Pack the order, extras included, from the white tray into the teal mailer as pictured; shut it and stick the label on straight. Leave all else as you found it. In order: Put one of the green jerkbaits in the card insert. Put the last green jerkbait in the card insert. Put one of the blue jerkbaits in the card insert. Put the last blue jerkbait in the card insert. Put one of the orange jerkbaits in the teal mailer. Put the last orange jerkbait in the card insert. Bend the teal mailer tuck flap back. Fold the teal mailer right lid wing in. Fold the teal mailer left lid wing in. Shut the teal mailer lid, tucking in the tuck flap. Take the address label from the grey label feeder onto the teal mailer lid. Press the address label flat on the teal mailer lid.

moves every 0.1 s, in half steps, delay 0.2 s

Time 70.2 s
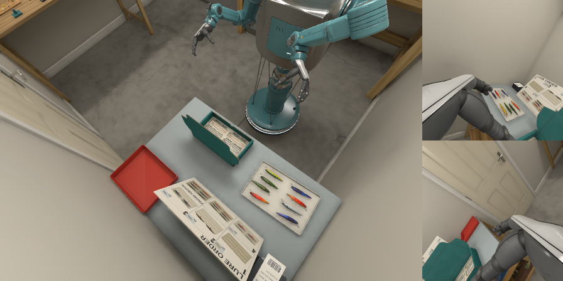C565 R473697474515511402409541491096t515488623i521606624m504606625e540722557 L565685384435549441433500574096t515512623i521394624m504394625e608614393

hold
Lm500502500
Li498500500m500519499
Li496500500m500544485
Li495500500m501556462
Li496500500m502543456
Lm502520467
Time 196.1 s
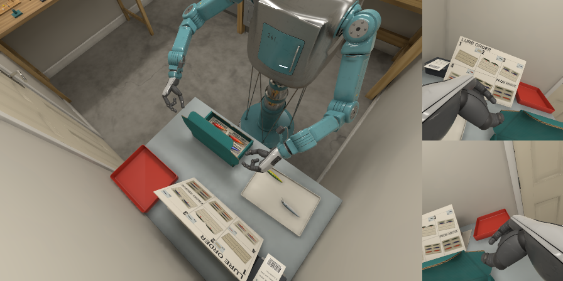C565 R444698383543552426410514458012t515527624i516566626m506543574e465672499 L517698316423552536534486593014t515473624i515432626m507456574e619694363

hold
R511512483500502500500t500501500i499499500 L484510507500498500500t500499500i500502500
R522522466500504500500 L469522513501494498500t500495499i500506499m500500499
R524526462501506498500e512524466 L464524514501494498500t500499500i500502500m500500501
R519522469 L470520511498494499500i500499500
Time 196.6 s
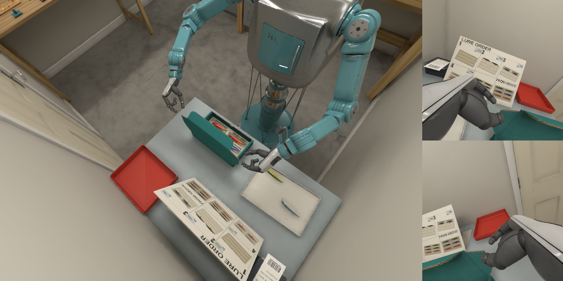C565 R446700380542552426410514458012t515528624i515566626m506543574e467675496 L515700317422552536533486593013t515473624i515433626m507456574e616695365

R516514476500504500500 L479514509
R510510485t500503500i501496500 L489510506t500499500i500503500
Rt500505500i501494500 L495504502t500496500i500505500
R501502498t500505500i501494500
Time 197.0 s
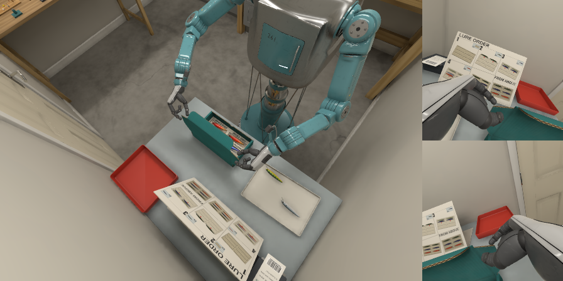C565 R450704374540552425409514461011t515528624i515566626m506543574e469678491 L510704319422553533530486594012t515472624i515434626m507456575e612697367

Rt500505500i500494500 Lt500496500i500505500
Rt500505500i501494500 L500500500t500497500i501505500
Rt500504500i501494500 Lt500497500i501505500
Rt500505500i501493500 Lt500497500i501506500
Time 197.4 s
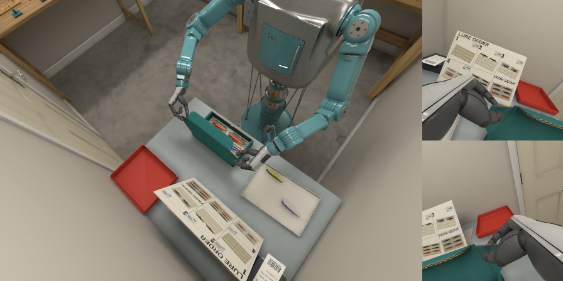C565 R450704374540552425409514462002t515534625i516559626m506543574e469678491 L509704319422553533530486594005t515467624i515440626m507456575e612697367

Rt499505500 Lt500496500i501506500
Rt500505500i500499500 Lt500496500
Rt501506498i501493498 Lt500496500i500504499
Rt502515494i503483493m500500497 Lt499500500
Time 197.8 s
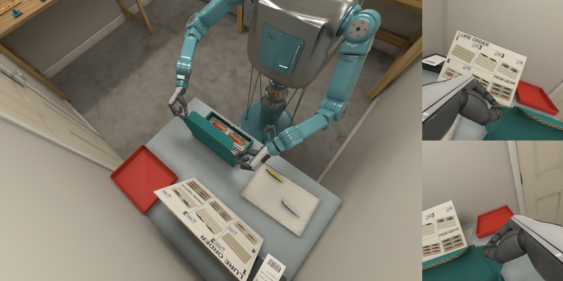C565 R450704374540552425409514462000t515538625i517554626m506543574e469678491 L509704319422553533530486594000t515464624i517446626m507456575e612697367

Rt503523489i505474487 Lt501491497i502512496m500500498
Rt503525488i504474486m500500497 Lt502481492i504521491m500500497
Rt503525488i503475487m500500497 Lt503474488i505526487
Rm500500497 L500500500500498500500m500500497
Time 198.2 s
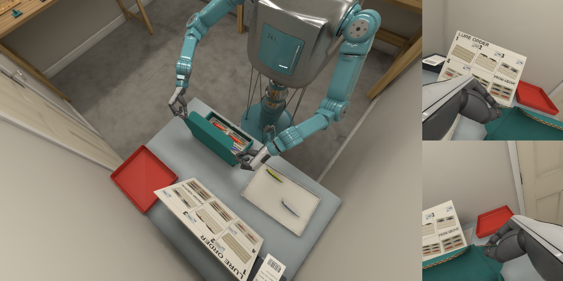C565 R450704374540552425409514461000t515540624i518551625m506543572e469678491 L509704319422553533530486594000t515463624i517449625m507456574e612697367

Rt505525489m500500497 Lt504475489i505525487m500500497
R500500500500504500500m500500497 L502500501500496500500m500500497
R507502503502524501500 L503502508500476500500m500500497
R515502506502546501500m500500497 L505502515500454500500
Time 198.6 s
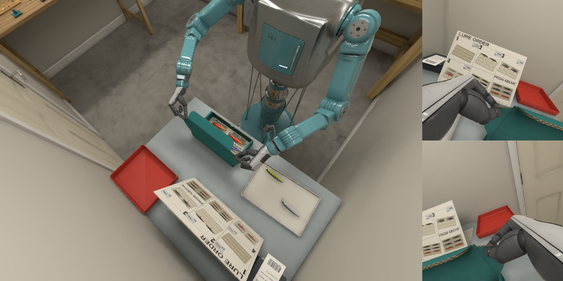C565 R450704374540552425409514462000t514540624i517551625m506543568e469679491 L509704319421553532529486595000t514462624i517450625m507456570e612697368

R522504509500564500500 L506504522501436498500m500500497e470536579
R524504505500576500500m500500497 L503504525501426498500e465524566
R526504504500582500500 L500504528501420498500t506476489m500500497e456512551
R530504501500582500500 L497504529500420500500e441500534
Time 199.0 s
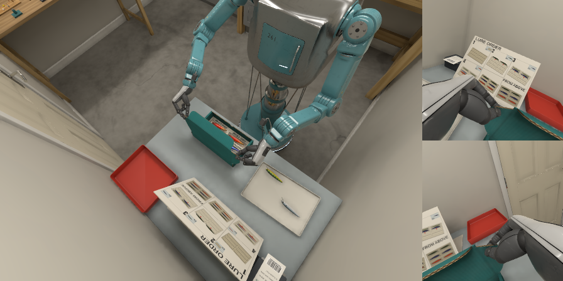C565 R452704375511553416401514496000t514540624i517552625m506543565e483693485 L510704322415553502494486599000t513461624i517450625m507456567e607703381

R529502499500568500500t506524489m500501499 L493504527500432500500m500500497e442492520
R527502498500548500500 L492504525498450499500e449488509
R527502492500526500500 L488502523498472499500e466490504
R529502488500510500500 L486502524e482492497
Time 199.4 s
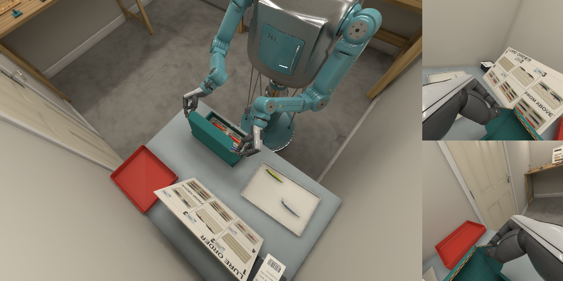C565 R455704376467553421412514546000t514541624i517552625m506544563e498699469 L511704326425553460446485583000t514461623i517450625m507456564e596703386

R532502480 L479502526e488492493
R533504477 L476504527e486494497
R532504479 L479504526
R528504483 L483504526
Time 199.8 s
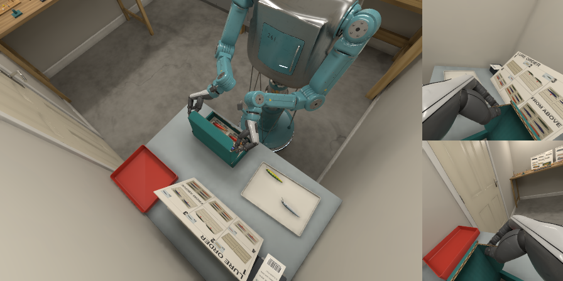C565 R460704374460552425417514554000t515541624i516553626m506544563e502700465 L509704330429552453439487578000t516461623i517449625m507456563e593701385

hold
hold
R514502486
hold
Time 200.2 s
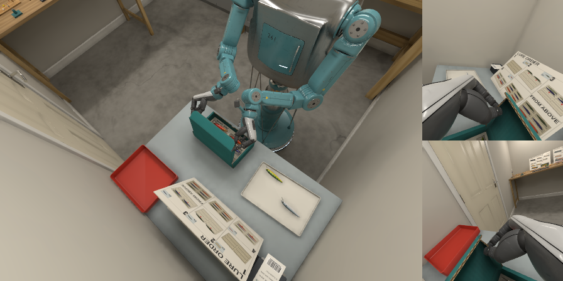C565 R462705373459552425417513555000t517541624i516554626m506544563e503700464 L508705332430552452437487577000t517462624i517448626m507456563e592701386

hold
R515504489 L490502513
R522508498496494500500 L497506523500506504500t501475489m500499500
R529512508493494501500 L507512531500506506500
R536516517493496501500 L515516536497504507500
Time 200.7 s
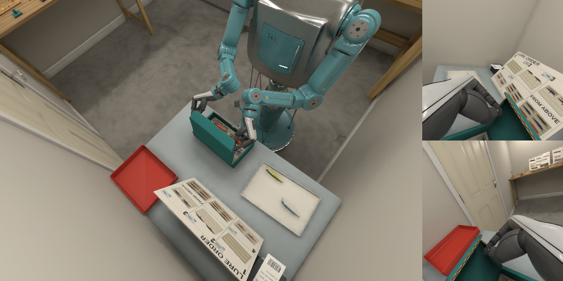C565 R463705374458552425417513555000t517540624i516554626m506544563e504700465 L508705333430552451437487577000t517462624i517448626m507456563e593702387

R539520520492496503500e511516537 L518520540496504509500
R539524522491492505500 L518522540494510509500
R534528522493486506500t502523490i505472487 L520524536493514506500
R532530522494482509500 L519528533491518505500e558512500
